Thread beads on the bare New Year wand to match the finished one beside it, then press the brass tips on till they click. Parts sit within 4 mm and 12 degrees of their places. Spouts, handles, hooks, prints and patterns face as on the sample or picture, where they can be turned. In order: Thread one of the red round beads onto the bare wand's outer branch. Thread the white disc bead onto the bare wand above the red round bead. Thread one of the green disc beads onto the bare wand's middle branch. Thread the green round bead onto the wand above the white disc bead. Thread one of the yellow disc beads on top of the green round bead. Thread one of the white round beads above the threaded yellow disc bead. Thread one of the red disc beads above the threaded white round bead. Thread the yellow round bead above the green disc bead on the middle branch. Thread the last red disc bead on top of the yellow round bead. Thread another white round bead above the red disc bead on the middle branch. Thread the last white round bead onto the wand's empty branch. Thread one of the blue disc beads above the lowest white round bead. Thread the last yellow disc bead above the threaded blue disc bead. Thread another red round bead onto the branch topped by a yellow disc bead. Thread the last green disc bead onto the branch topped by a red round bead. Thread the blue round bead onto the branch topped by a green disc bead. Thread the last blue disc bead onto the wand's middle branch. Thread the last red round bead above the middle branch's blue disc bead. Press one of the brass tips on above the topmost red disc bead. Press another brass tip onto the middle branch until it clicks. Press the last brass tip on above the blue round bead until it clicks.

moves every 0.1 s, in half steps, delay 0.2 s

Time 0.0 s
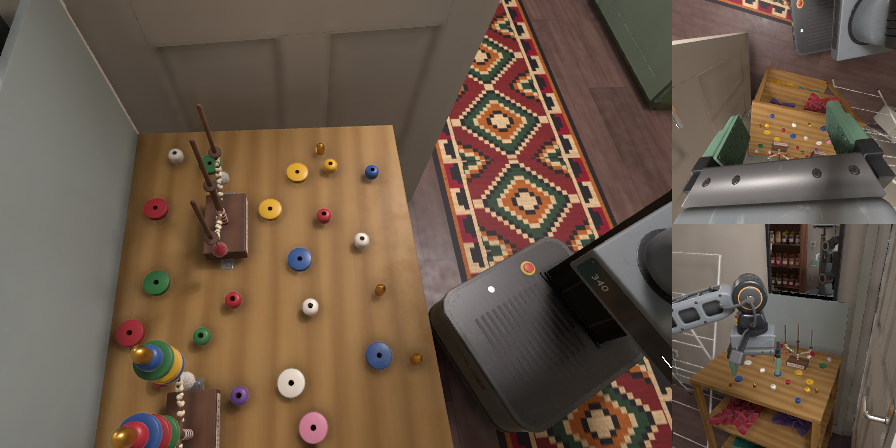C563 R612572376500600500548500412094e661550313

hold
B503500495
B511500483
B522499466
B532499450
B540498438
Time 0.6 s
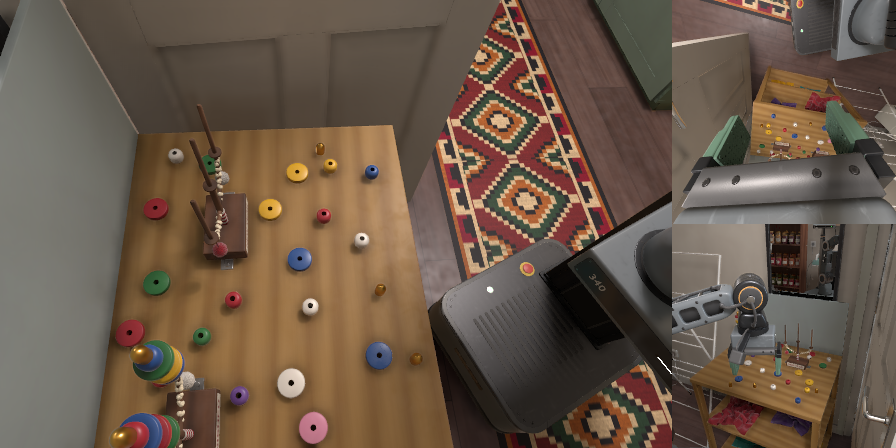C563 R611572377500600500544500410094e657550312

R501500501 B545497430
B547497426
B546497431
B542497437
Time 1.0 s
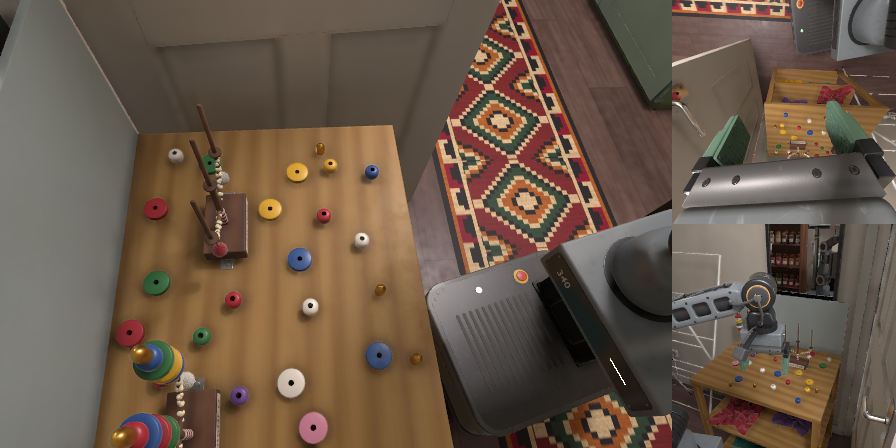C563 R606572381500600500526500403094e640550308

B535498446
R501500501 B526499461
B516499477
B509499492
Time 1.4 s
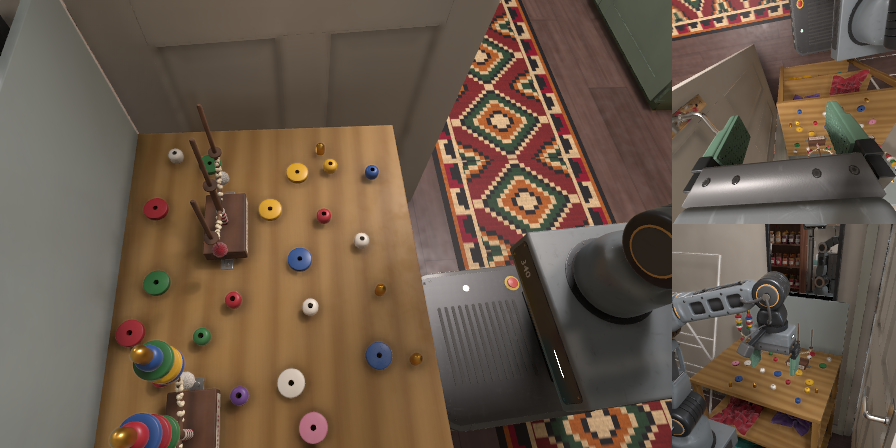C563 R603572385500600500510500401094e624550308

R503500500 B514500500
R499500499 B529500502
B544500501
B550500500
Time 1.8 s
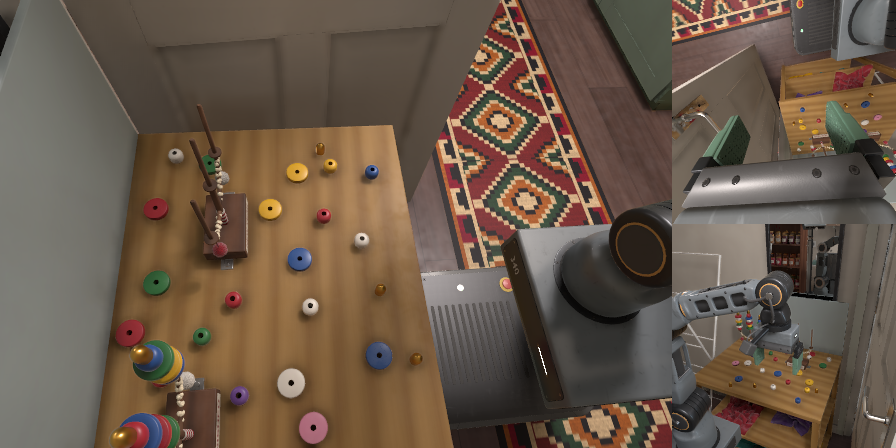C563 R598572385500600500509500400094e617550307

B547500501
B538500501
B523500501
hold
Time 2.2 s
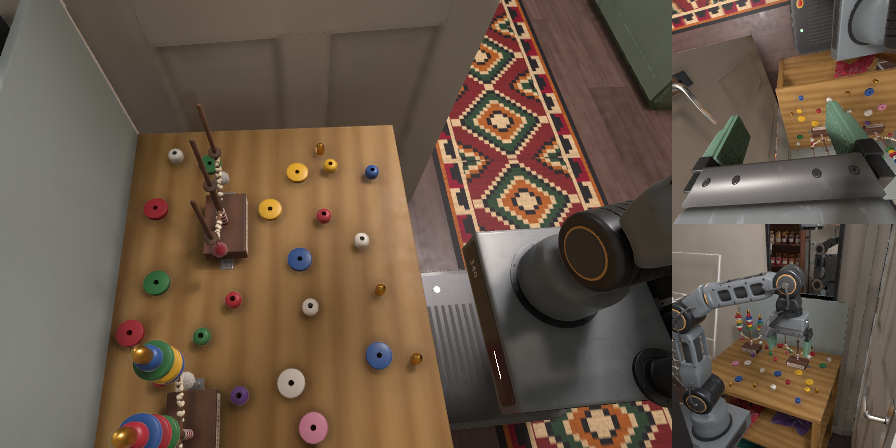C563 R577572383500600500509500400094e598550306

hold
hold
hold
hold
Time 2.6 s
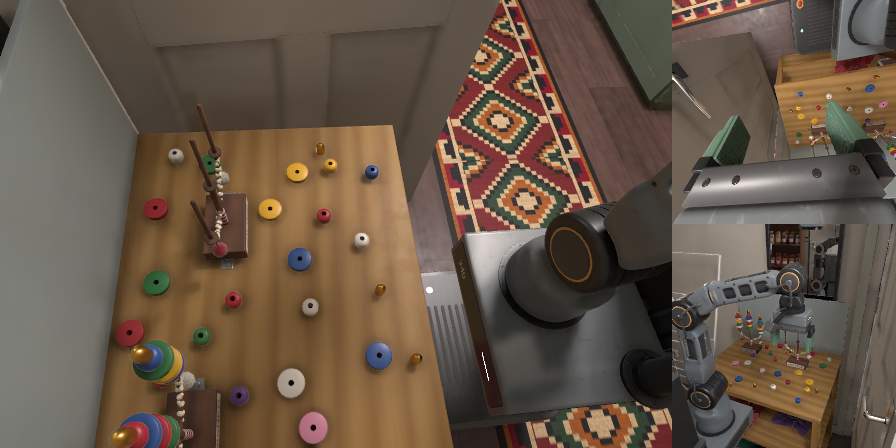C563 R576572383500600500509500400094e596550305

hold
R488510492500494497460 B500500500
R474522481500486494460
R457538464503476491460
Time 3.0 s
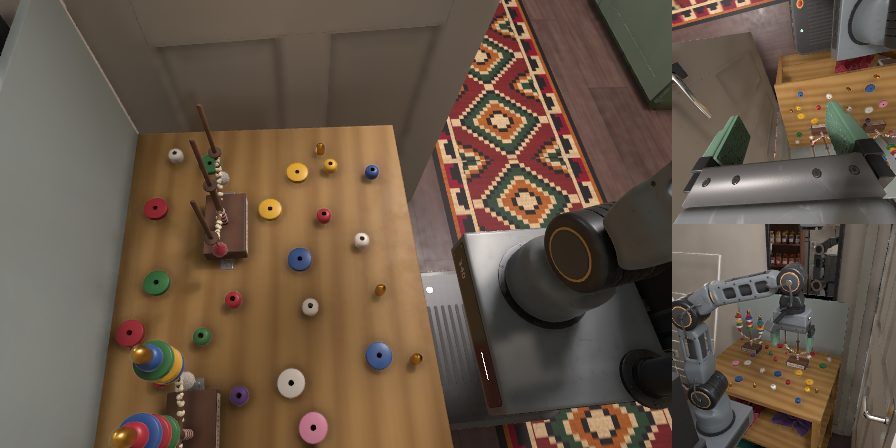C563 R575573383501600500510500401094e596550305

R444548455503470489500
R435554449504466487500
R434556451504466487500
R437556451505464489460
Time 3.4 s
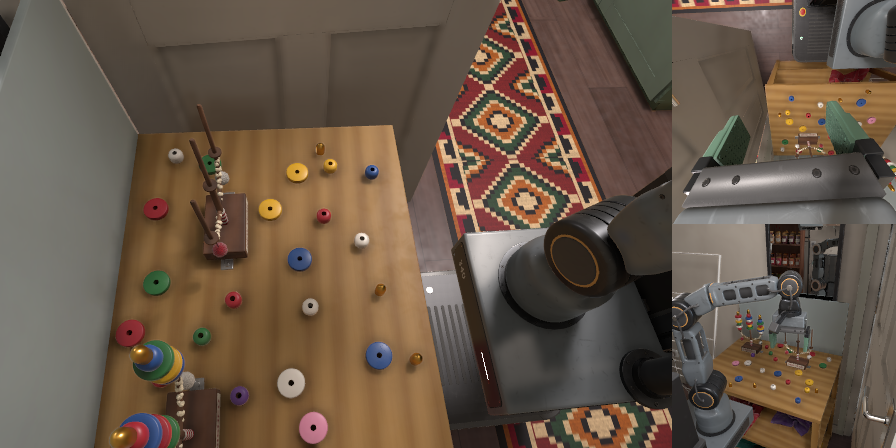C563 R564582374509600503530500405088e599550300

R437556451505464489461
R435556452507466490500
R434558451507466490500
R434556451507464490500
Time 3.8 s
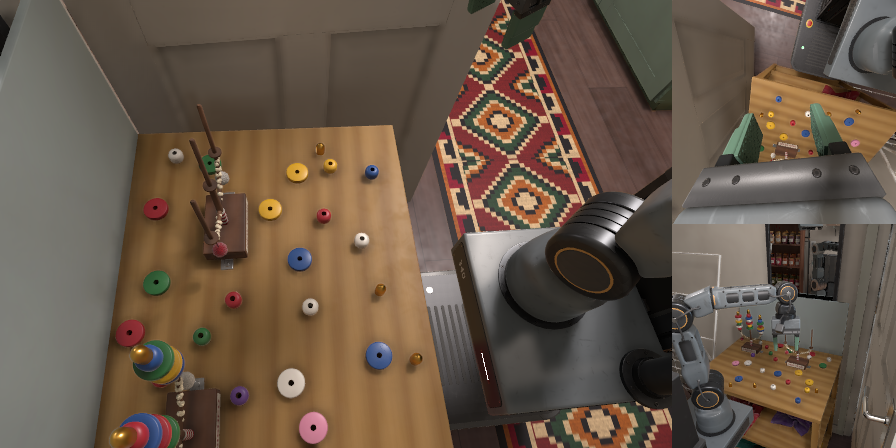C563 R550594364516598511553500415051e603551299

R432556452507464490500
R431556451508466491500
R432556452510466493500
R432554452510466493500
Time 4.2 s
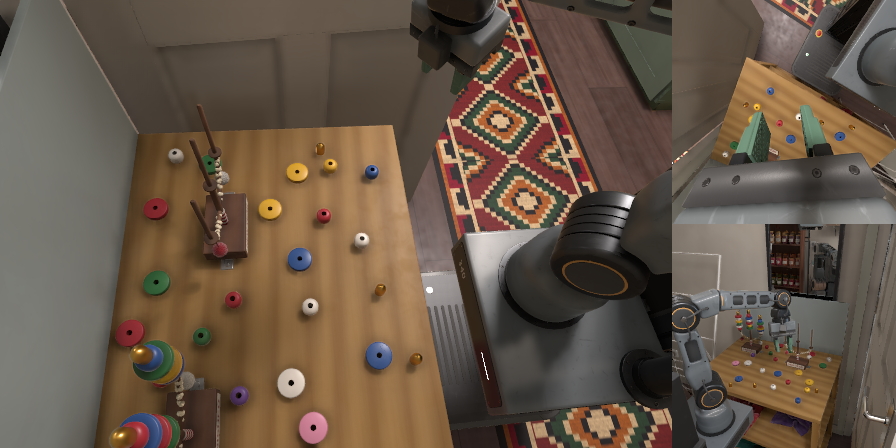C563 R536606354520596521573500432040e601550303

R431556454510464493500
R431556454511464494500
R432556452513466495500
R431556451513466495500
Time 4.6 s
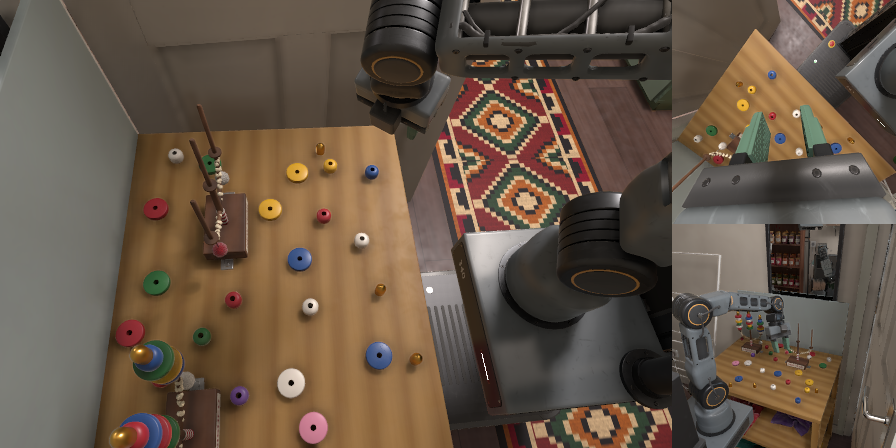C563 R522618344518592533588500453040e592550307

R430556452511464497500
R428556454511464497500
R428556454513466498500
R428556454513466498500
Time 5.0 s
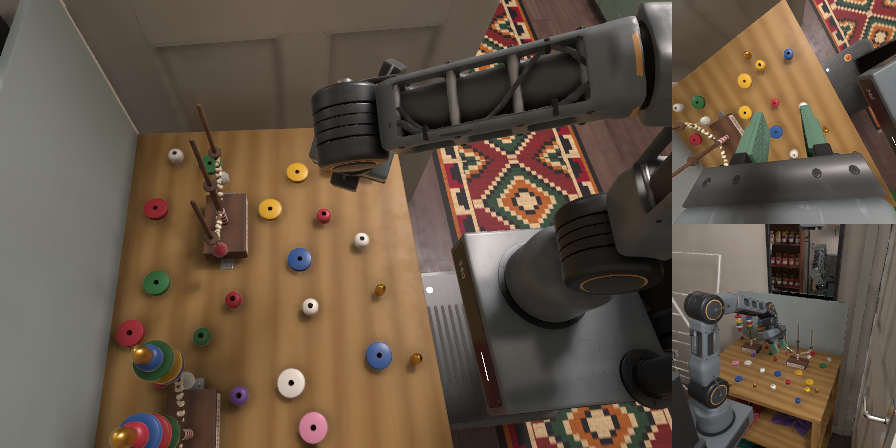C563 R507629333511588546597500477040e579552306

R428556451514464500500
R428556451513464501500
R427558452513466501500
R427558452511466503500
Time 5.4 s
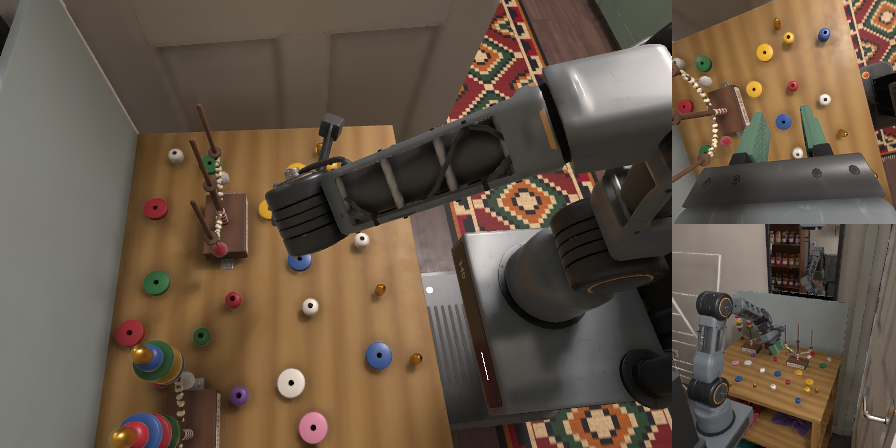C563 R492641323499583556600500502040e565556302

R425558451513464504500
R425558451513464504500
R425562451514464505500
R427562452513466507500
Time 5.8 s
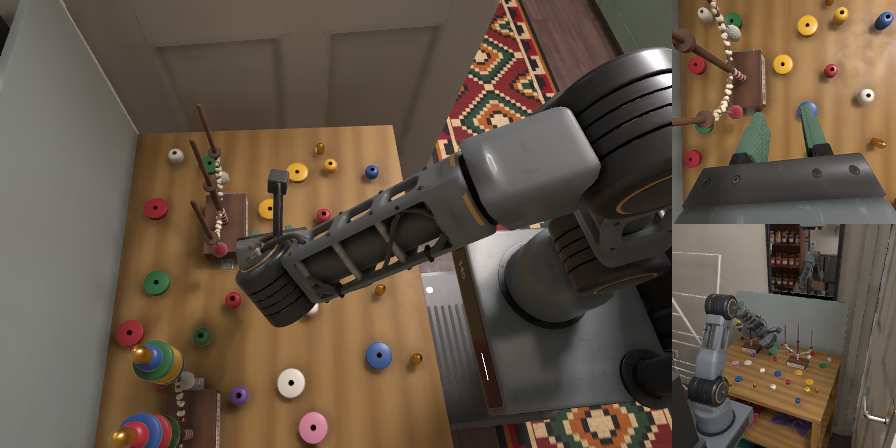C563 R477654313483577561596499527040e552564296

R431564454510468507500
R448556467507476504500
R468544481504486504500
R484524493503494503500
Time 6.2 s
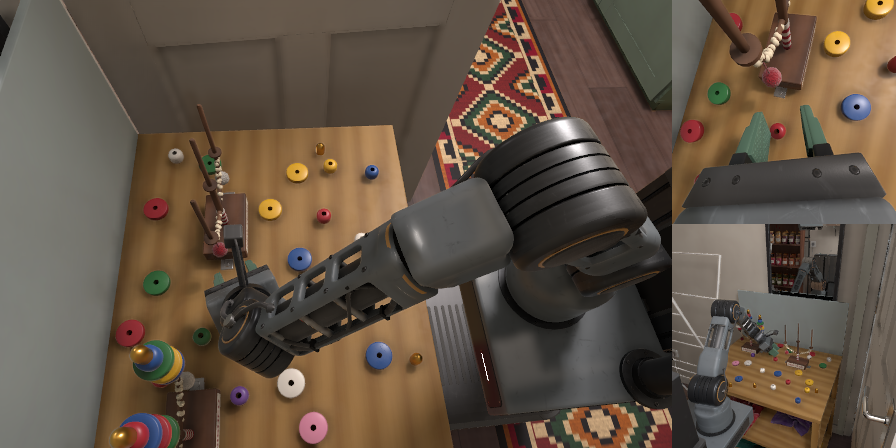C563 R463667303467572562588499547040e541574290

hold
hold
hold
hold
R497512503
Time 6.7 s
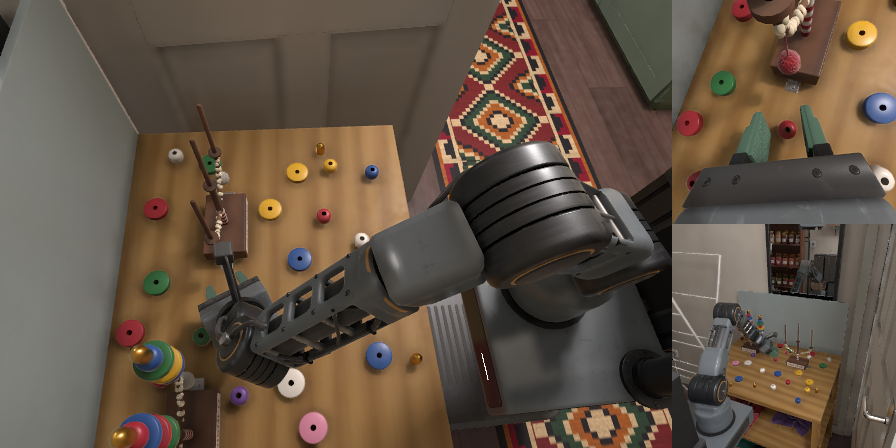C563 R462670302465571562587500550040e539577289

R496526504
R496534504
R499530501
R501524501
